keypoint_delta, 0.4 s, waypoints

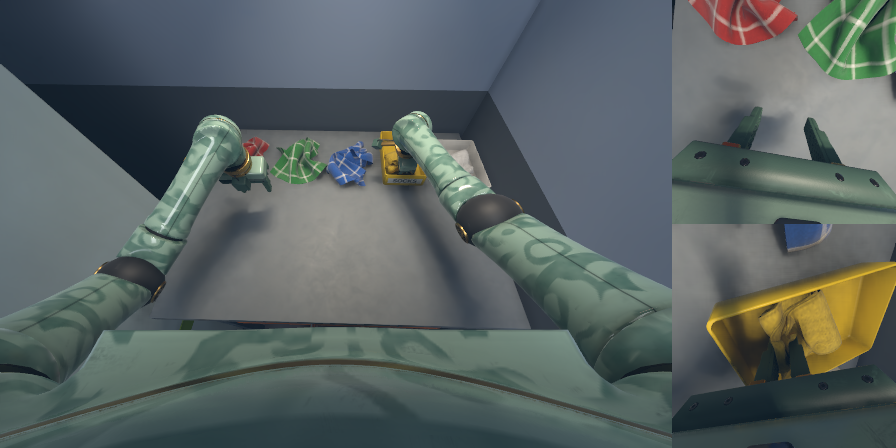R 223 552 540, 19 92 35, -3 -35 94, 14. L -222 490 398, -1 97 25, 100 0 4, 60. Base. Head 0 60. Camera 1384, 0 87 50, 100 0 0

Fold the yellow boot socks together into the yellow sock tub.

R499493507500511445501507497 L500500500 B500500500
